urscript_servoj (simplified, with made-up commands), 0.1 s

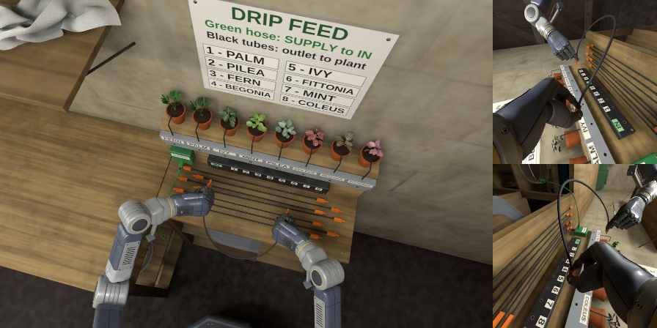R joints 33 42 -41 93 60 -66 -93, 613 -113 931, 82 6 -58, -8 100 0, 1, tips 16 35 124, 17 57 126, 6 45 63, -10 43 55, -22 42 51. L joints 31 53 -32 91 66 -77 -92, 615 138 1008, 81 -10 -57, 12 99 -1, 2, tips 16 -35 124, 16 -59 126, 7 -45 63, -10 -43 56, -22 -42 51. Torso joints 497. Base. Camera 345 -47 1985, 36 9 -93, 25 -97 1
right: servoj([0.5807, 0.7413, -0.7215, 1.6266, 1.0400, -1.1546, -1.6220])
right: rq_move(252)
right: set_thumb([0.016, 0.035, 0.124])
right: set_index([0.017, 0.057, 0.126])
right: set_middle([0.006, 0.045, 0.063])
right: set_ring([-0.010, 0.043, 0.055])
right: set_little([-0.022, 0.042, 0.051])
left: servoj([0.5419, 0.9173, -0.5529, 1.5914, 1.1562, -1.3457, -1.6059])
left: rq_move(250)
left: set_thumb([0.016, -0.035, 0.124])
left: set_index([0.016, -0.059, 0.126])
left: set_middle([0.007, -0.045, 0.063])
left: set_ring([-0.010, -0.043, 0.056])
left: set_little([-0.022, -0.042, 0.051])
set_torso([0.497])
set_base([0.000, 0.000, 0.0000])

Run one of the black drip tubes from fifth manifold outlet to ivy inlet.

right: servoj([0.5123, 0.7584, -0.7218, 1.4883, 1.0450, -1.0598, -1.6853])
right: rq_move(254)
right: set_thumb([0.019, 0.052, 0.118])
right: set_index([0.019, 0.040, 0.119])
right: set_ring([-0.011, 0.044, 0.055])
left: servoj([0.4941, 0.9435, -0.5526, 1.4692, 1.1525, -1.2873, -1.6686])
left: rq_move(254)
left: set_thumb([0.017, -0.043, 0.122])
left: set_index([0.017, -0.052, 0.123])
left: set_middle([0.007, -0.045, 0.064])
left: set_little([-0.021, -0.042, 0.052])
set_base([0.000, 0.000, -0.0002])
